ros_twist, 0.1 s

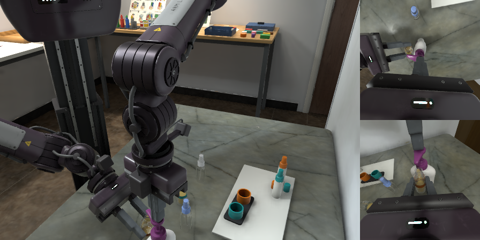R 502 18 94, 79 39 -48, 41 -91 -5, 27. L 545 29 170, 0 0 -100, 93 36 0, 0. Base. Camera 898 -110 573, -77 42 -47, 48 88 -1

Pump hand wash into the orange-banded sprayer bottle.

right_twist: {linear: {x: 0.000, y: 0.000, z: 0.000}, angular: {x: 0.00, y: 0.00, z: 0.00}}
right_gripper: {position: 0.017}
left_twist: {linear: {x: -0.001, y: 0.003, z: 0.003}, angular: {x: 0.00, y: 0.00, z: 0.00}}
left_gripper: {position: 0.000}
cmd_vel: {linear: {x: 0.000, y: 0.000}, angular: {z: 0.00}}
